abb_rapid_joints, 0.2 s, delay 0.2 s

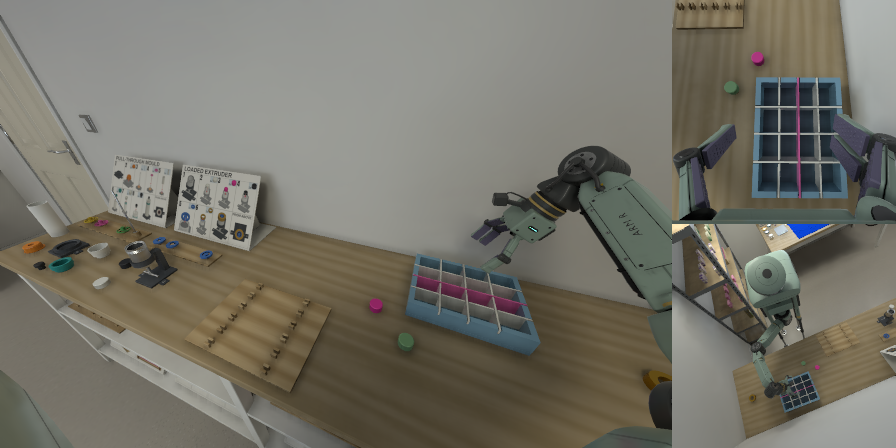R joints 53 99 -70 70 -62 104 -67, 783 -74 1018, -4 43 -90, 100 9 0, 112. Torso joints 617. Base. Camera 235 42 1369, 75 40 -53, 47 -88 0
MoveAbsJ [52.6,99.0,-69.9,70.4,-62.2,103.6,-67.1], vmax, fine, tool0;
g_MoveTo 112.1;
Set_torso [617.4];
Set_base [0.0,0.0,0.0];

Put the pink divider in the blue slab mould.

MoveAbsJ [52.5,99.2,-69.7,70.5,-61.9,103.9,-66.7], vmax, fine, tool0;
g_MoveTo 120.0;
Set_base [-0.1,0.1,0.0];
